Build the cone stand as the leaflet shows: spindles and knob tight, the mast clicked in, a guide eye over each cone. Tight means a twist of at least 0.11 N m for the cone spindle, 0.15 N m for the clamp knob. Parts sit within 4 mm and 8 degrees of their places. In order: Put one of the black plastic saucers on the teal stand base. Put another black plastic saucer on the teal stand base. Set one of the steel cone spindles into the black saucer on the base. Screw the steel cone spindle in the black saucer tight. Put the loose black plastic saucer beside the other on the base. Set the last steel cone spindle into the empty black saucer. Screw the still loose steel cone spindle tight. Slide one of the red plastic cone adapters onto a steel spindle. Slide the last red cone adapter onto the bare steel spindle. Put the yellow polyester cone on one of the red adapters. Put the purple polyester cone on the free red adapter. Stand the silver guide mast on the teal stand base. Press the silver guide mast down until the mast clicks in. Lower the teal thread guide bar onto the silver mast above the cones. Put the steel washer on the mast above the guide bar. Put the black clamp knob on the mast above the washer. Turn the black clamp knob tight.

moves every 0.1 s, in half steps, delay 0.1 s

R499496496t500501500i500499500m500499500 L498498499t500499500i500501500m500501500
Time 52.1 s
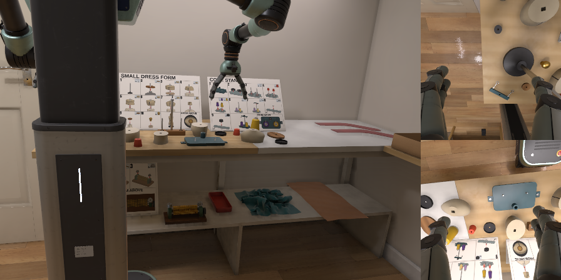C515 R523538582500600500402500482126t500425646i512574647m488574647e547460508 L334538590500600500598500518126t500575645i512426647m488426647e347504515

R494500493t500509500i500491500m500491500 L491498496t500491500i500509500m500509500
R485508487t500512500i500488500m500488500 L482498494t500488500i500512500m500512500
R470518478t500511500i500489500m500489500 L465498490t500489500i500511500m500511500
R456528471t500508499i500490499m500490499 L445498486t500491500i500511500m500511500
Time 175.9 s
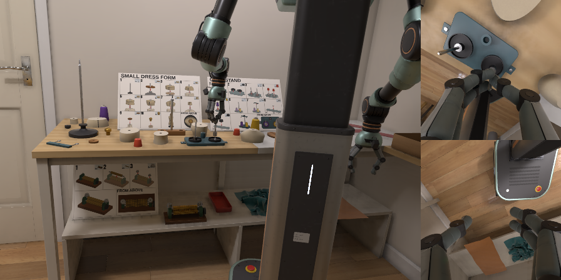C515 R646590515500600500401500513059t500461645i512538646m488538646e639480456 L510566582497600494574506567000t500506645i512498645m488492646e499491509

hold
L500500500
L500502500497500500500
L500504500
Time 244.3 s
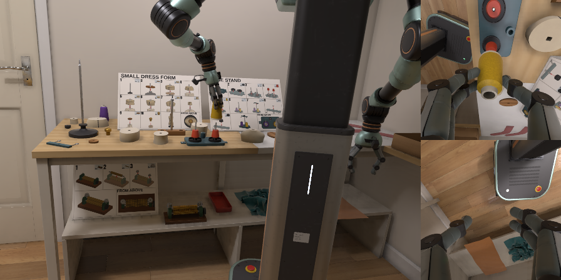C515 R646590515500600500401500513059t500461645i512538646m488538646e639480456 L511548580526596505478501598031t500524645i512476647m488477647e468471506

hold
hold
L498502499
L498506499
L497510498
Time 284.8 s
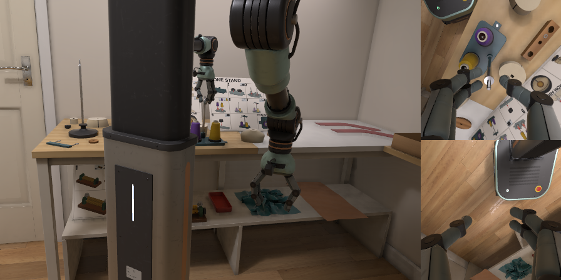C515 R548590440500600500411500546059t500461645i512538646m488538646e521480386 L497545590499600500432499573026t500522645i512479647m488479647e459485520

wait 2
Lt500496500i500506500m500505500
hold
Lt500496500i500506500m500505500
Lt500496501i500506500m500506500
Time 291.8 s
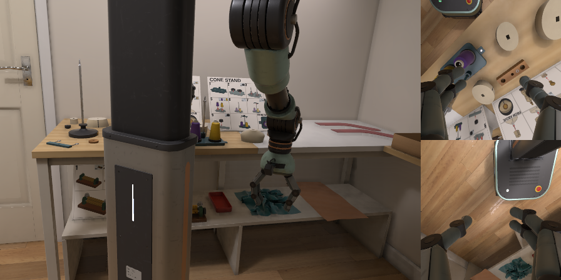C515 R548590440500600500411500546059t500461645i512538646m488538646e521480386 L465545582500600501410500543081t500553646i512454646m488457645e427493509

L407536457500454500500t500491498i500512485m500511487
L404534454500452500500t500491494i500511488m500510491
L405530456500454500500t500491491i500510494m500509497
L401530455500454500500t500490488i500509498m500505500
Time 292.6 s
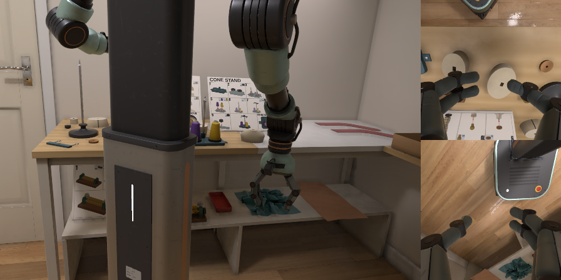C515 R548590440500600500411500546059t500461645i512538646m488538646e521480386 L422559564499600501403500474037t500530630i512476630m488477631e383476496

L399518463501454498500t500506504
L400518465501454498500t500497500
L401518470498454499500
L395520472498452499500
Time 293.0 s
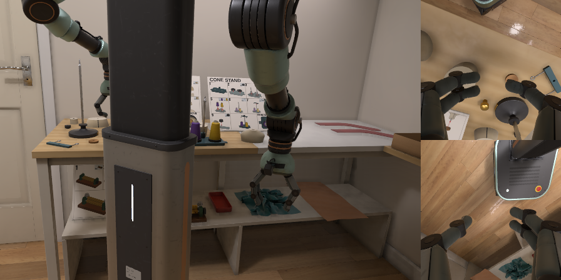C515 R548590440500600500411500546059t500461645i512538646m488538646e521480386 L400563556500600501418500442035t500529631i512477630m488477631e369459497

L398522477500454500500t500497499
L400526478499456502500
L402532477499456502500
L402538472502454501500
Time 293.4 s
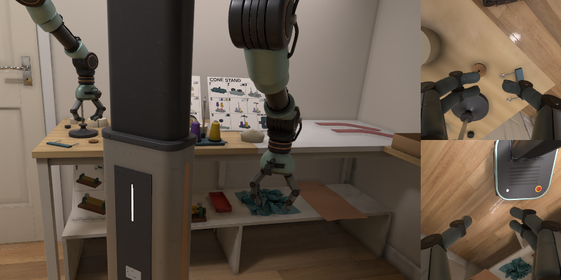C515 R548590440500600500411500546059t500461645i512538646m488538646e521480386 L377569551500600500443500418030t500524630i512477630m488477631e365454497

L413540470502460501500
L429538473500474500500
L445534476500484500500
L466524483
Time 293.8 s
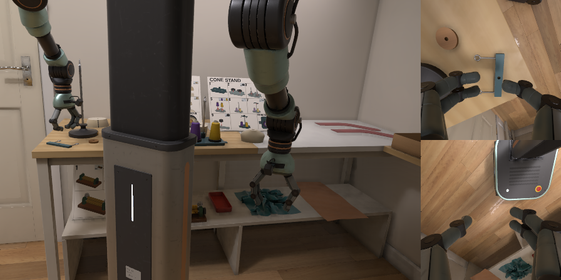C515 R548590440500600500411500546059t500461645i512538646m488538646e521480386 L359578545501600500466500406030t500524630i512477630m488477631e369460494

L482512490
L493502496499500502500
hold
L502498501
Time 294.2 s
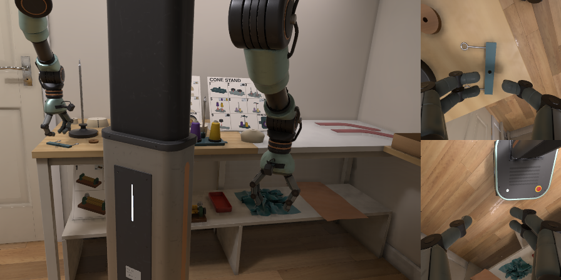C515 R548590440500600500411500546059t500461645i512538646m488538646e521480386 L355581543500600500468500405030t500524630i512477630m488477631e370461494

hold
L502502501
L502508501
L503516503
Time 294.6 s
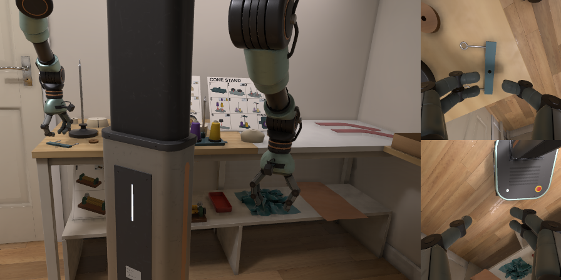C515 R548590440500600500411500546059t500461645i512538646m488538646e521480386 L355582544500600500468500405030t500524630i512477630m488477631e371463494

L504526506
L504532506500502500500
L503538503
L502534501
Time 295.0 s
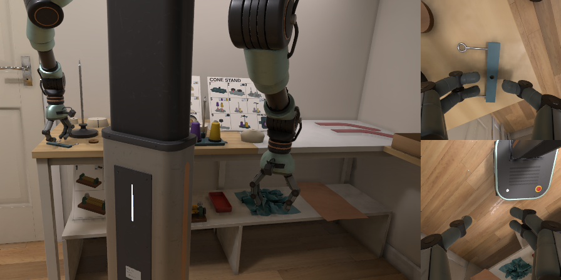C515 R548590440500600500411500546059t500461645i512538646m488538646e521480386 L355589545501600500467500406030t500524630i512477630m488477631e378471497

L503524499
L503514499
L503508499
hold
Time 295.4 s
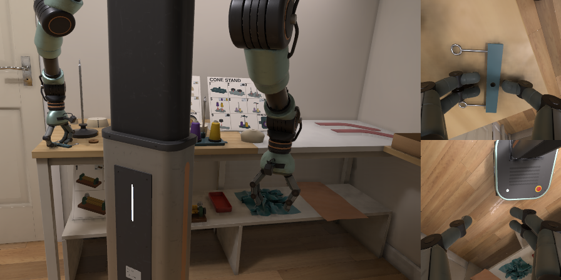C515 R548590439500600500411500546059t500461645i512538646m488538646e521480386 L356592545500600500467500406030t500524629i512477630m488477630e382474500

hold
Li500499501
Lm500499501
hold
Lt500496501i500504501m500504501
hold
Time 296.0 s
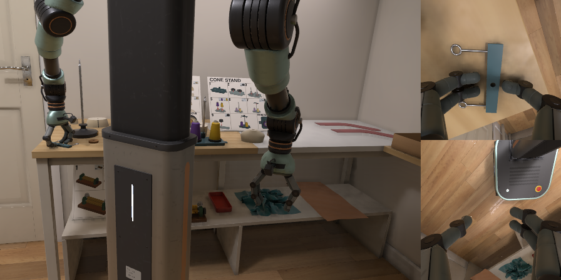C515 R548590439500600500411500546059t500461645i512538646m488538646e521480386 L356592545500600500467500406029t500524629i512478630m488478630e382474500

Lt500496501
Lt500497500i500504500m500505500
Li500504500
Lt500497500i500504500m500504500
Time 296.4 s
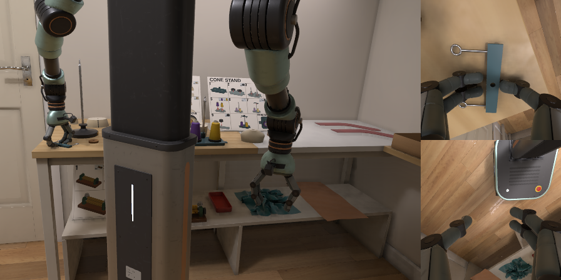C515 R548590440500600500411500546059t500461645i512538646m488538646e521480386 L356593545500600500467500406020t500520629i512482630m488483630e382474500

Lt500497501i500504501m500504501
Lt500497501i500504501m500504501
Lt500502501i500504501m500504501
Lt500501500i500499500m500499500
Lt500498499i500501499m500501499
hold
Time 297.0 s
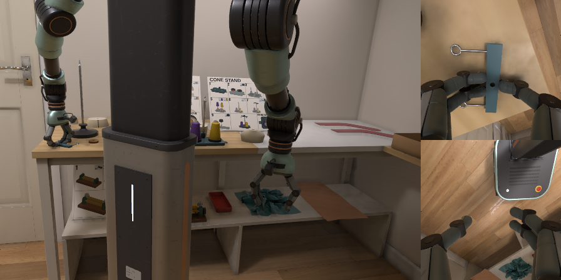C515 R548590440500600500411500546059t500461645i512538646m488538646e521480386 L356593545500600500467500406016t500519629i512486630m488486630e382474500

Lt500497499m500502500
Lt500497500i500502500
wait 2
L501502496
L501500496
L501496496
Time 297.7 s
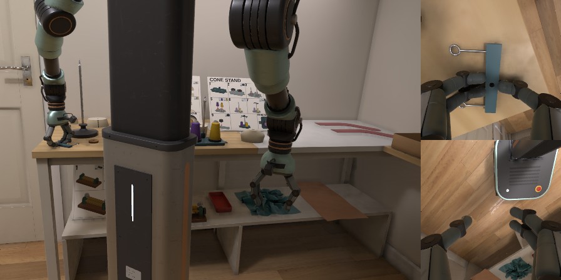C515 R548590440500600500411500546059t500461645i512538646m488538646e521480386 L356592545500600500467500406015t500517629i512486630m488486630e381474500

L501488498
L502478501
L506472500
L518466497
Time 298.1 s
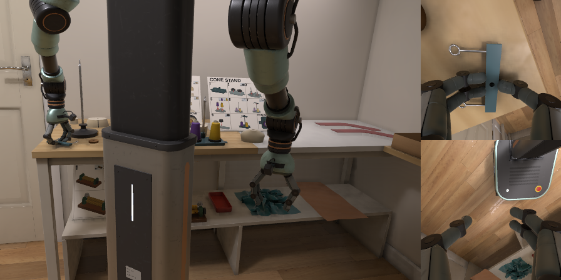C515 R548590440500600500411500546059t500461645i512538646m488538646e521480386 L356589545500600500467500406015t500518629i512486630m488486630e377471497

L532464498
L551462498
L568464497500500500500
L575466497500502500500
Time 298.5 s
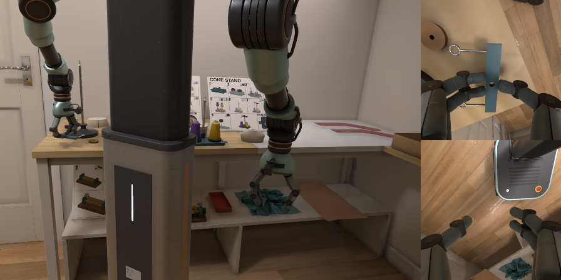C515 R548590440500600500411500546059t500461645i512538646m488538646e521480386 L366581544500600500467500406015t500518629i512486630m488486630e370463492

L577470498500508500500
L578472498500522500500t500496499i500503499m500503499
L578474498498534499500
L578476498498540499500
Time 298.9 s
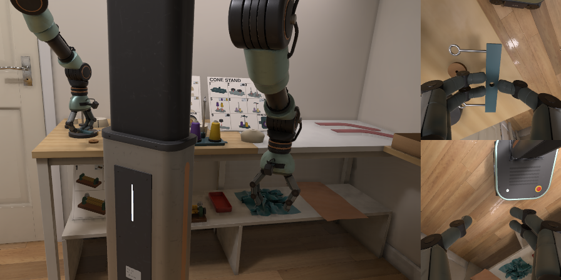C515 R548590440500600500411500546059t500461645i512538646m488538646e521480386 L383576544499600500453500412014t500517630i512486630m488486630e368460491

L578480500501542498500
L578482500501544498500
L582482501498544499500
L581482503498542499500
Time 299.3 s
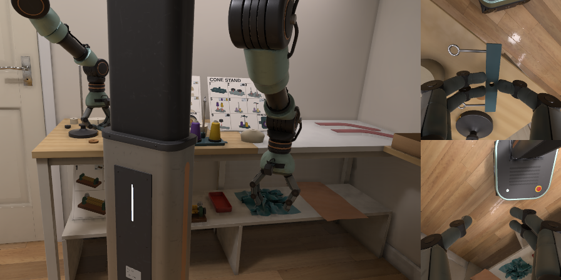C515 R548590440500600500411500546059t500461645i512538646m488538646e521480386 L399572544500600500427500432014t500517630i512486630m488486631e371465488

L583484504501542498500
L581486503501542498500
L580488505500542500500
L580488507500542500500
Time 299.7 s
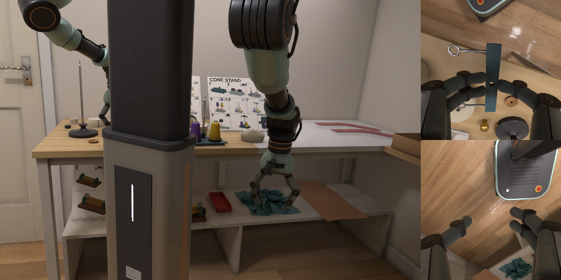C515 R548590440500600500411500546059t500461645i512538646m488538646e521480386 L417569545500600500409500458014t500517630i512486630m488486631e380474484

L583488510498544499500
L580486513498542499500
L579486517500542500500
L575486520500542500500
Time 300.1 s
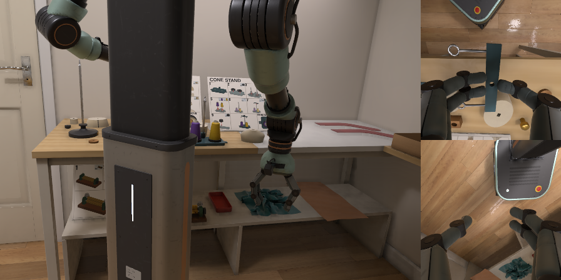C515 R548590440500600500411500546059t500461645i512538646m488538646e521480386 L434566548501600499401500489014t500517630i512486630m488486631e395486483

L576484525500544500500
L572484530501542498500
L573482534501544498500
L570482536500544500500
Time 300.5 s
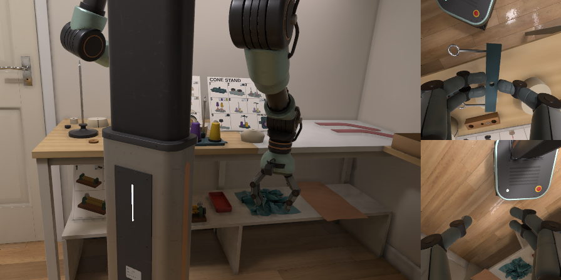C515 R548590440500600500411500546059t500461645i512538646m488538646e521480386 L450563554501600499403501522014t500517630i512486630m488486631e412493486

L568478537500542500500
L565474538501542498500
L563472538501542498500
L563470538500542500500
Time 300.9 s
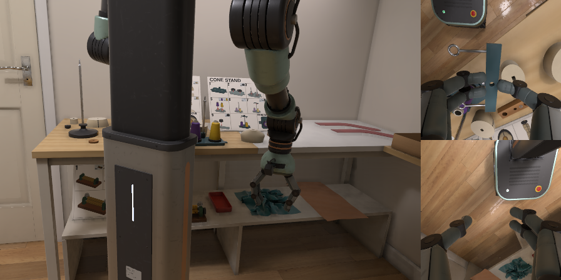C515 R548590440500600500411500546059t500461645i512538646m488538646e521480386 L465558562502600499415502552014t500517630i512486630m488486631e428496493

L562468537500542500500
L560466536501542498500
L563464538501544498500
L562462537501542498500
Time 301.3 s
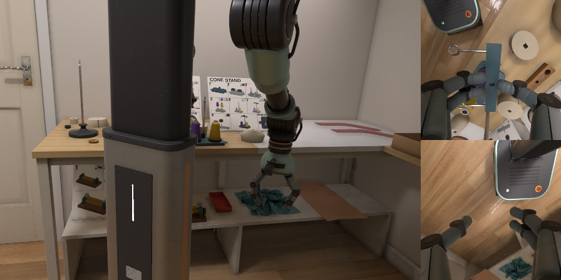C515 R548590440500600500411500546059t500461645i512538646m488538646e521480386 L479551571502600498436503577014t500517630i512486630m488486631e442495501

L560462536501540498500
L560462536503542499500
L556462535503540499500
L550466529500530500500
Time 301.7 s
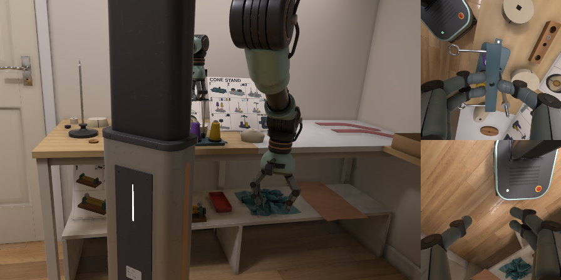C515 R548590440500600500411500546059t500461645i512538646m488538646e521480386 L492543579502600498463502593014t500517630i512486630m488486631e453491510

L544468525500518500500
L532476519500508500500
L520484511
L509490505501500498500
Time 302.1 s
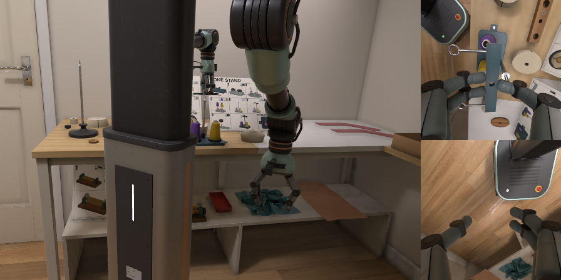C515 R548591440500600500411500546059t500461645i512538646m488538646e521480386 L500538583501600498471503596014t500517630i512486630m488486631e460487515

hold
hold
hold
L497500503502500501500
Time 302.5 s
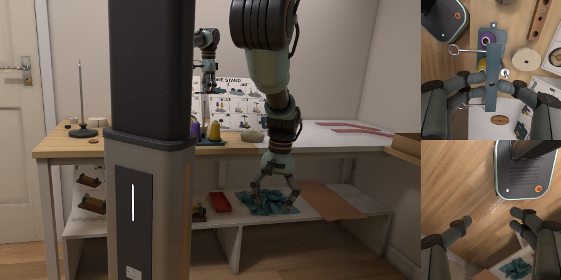C515 R548590440500600500411500546059t500461645i512538646m488538646e521480386 L500538584502600498471503596014t500517630i512486630m488486631e460487516

L493502508506500502500
L491502514508500501500t500496497i500502500
L490504518508500501500
L489504515508500502500
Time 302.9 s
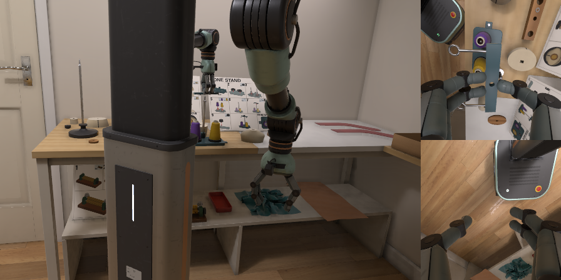C515 R548590440500600500411500546059t500461645i512538646m488538646e521480386 L498539587501600502471498596014t500517629i512485631m488486631e459487516

L491504516510500503500
L493506508
L497506501
L499504497
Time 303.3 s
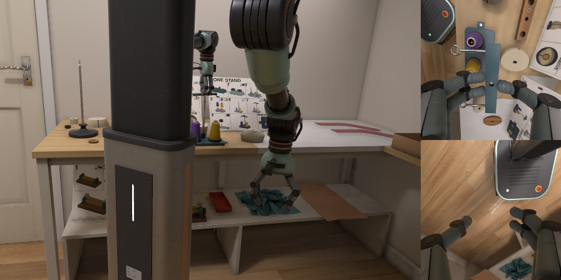C515 R548590440500600500411500546059t500461645i512538646m488538646e521480386 L497540589500600506471494595014t500517629i512485631m488486631e459487516

Li500504498
hold
hold
hold
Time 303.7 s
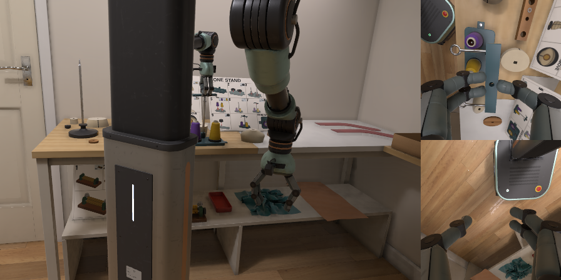C515 R548590440500600500411500546059t500461645i512538646m488538646e521480386 L497541589500600506471494595014t500517629i512486631m488486631e459487516

L501498498
hold
L503500499
hold
L501500498
L499502497
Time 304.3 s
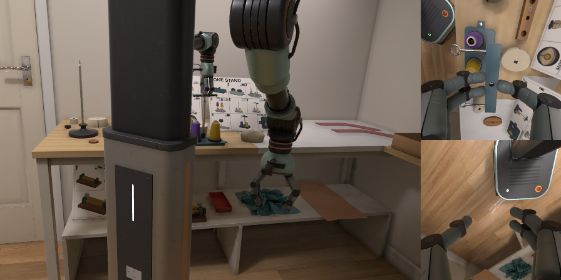C515 R548590440500600500411500546059t500461645i512538646m488538646e521480386 L498541589500600506471494595014t500517629i512486631m488486631e459487516

L499504497
Lt500497499
hold
hold
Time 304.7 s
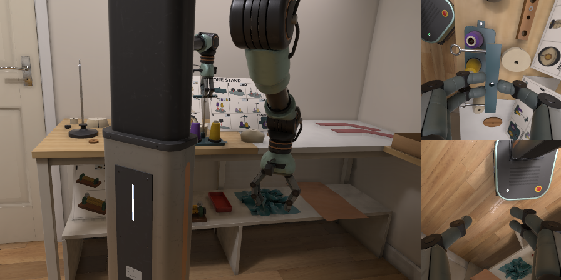C515 R548590440500600500411500546059t500461645i512538646m488538646e521480386 L498542589500600507471494595014t500517629i512486631m488486631e459487516

L498512499
L498522499
L499518497
L499510497
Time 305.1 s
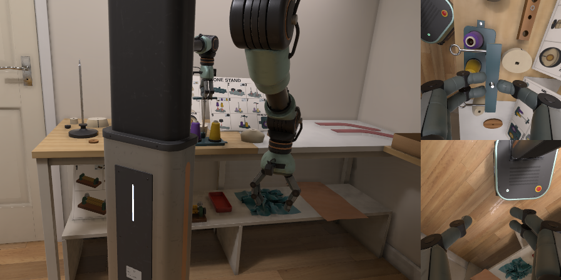C515 R548590440500600500411500546059t500461645i512538646m488538646e521480386 L498545589500600506471494595014t500517629i512486631m488486631e459487516

L499504497
hold
hold
Lt500498499i500501499m500502499
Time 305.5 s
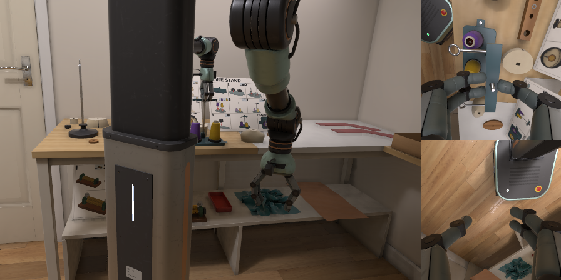C515 R548590440500600500411500546059t500461645i512538646m488538646e521480386 L498546589500600507471494595014t500517629i512486630m488486631e459487516

Lt500499500i500501500m500500501
Lt500502500i500498500m500498500
Lt500503500i500497500m500497500
Lt500504500i500496500m500496500
